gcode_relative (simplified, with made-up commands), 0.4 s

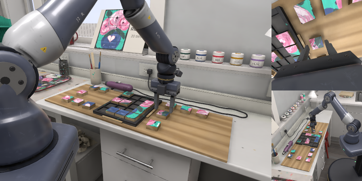R 397 -386 50, 0 -1 -100, -52 -85 0, 56. Base. Camera -275 -266 381, 94 0 -35, 0 -100 1

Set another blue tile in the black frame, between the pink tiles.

G91 G1 X0.5 Y-0.3 Z-17.5 A0.0 B0.0 C-0.5 S55.8
